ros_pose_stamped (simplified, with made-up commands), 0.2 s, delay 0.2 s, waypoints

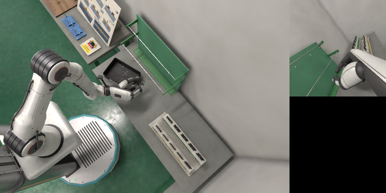R 660 -8 154, 96 9 -25, 11 -99 5, 4, tips 21 48 177, 23 84 179, 9 62 105, -14 57 94, -31 55 85. Base. Camera 434 -340 1186, 18 22 -96, 79 -61 0
pose: {position: {x: 0.6600, y: -0.0082, z: 0.1542}, orientation: {x: -0.789, y: -0.056, z: -0.611, w: 0.014}}
gripper: {position: 0.0042}
thumb: {thumb_x: 0.0212, thumb_y: 0.0478, thumb_z: 0.1768}
index: {index_x: 0.0225, index_y: 0.0843, index_z: 0.1785}
middle: {middle_x: 0.0092, middle_y: 0.0624, middle_z: 0.1052}
ring: {ring_x: -0.0137, ring_y: 0.0570, ring_z: 0.0939}
little: {little_x: -0.0305, little_y: 0.0551, little_z: 0.0849}
base: {forward: 0.0000, left: 0.0000, turn_left: 0.000}

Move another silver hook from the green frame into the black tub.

pose: {position: {x: 0.6650, y: -0.0289, z: 0.1625}, orientation: {x: -0.759, y: 0.000, z: -0.651, w: -0.006}}
gripper: {position: 0.0040}
thumb: {thumb_x: 0.0219, thumb_y: 0.0481, thumb_z: 0.1767}
index: {index_x: 0.0224, index_y: 0.0847, index_z: 0.1786}
middle: {middle_x: 0.0091, middle_y: 0.0623, middle_z: 0.1044}
ring: {ring_x: -0.0138, ring_y: 0.0568, ring_z: 0.0931}
little: {little_x: -0.0302, little_y: 0.0556, little_z: 0.0845}
base: {forward: 0.0000, left: 0.0003, turn_left: -0.001}
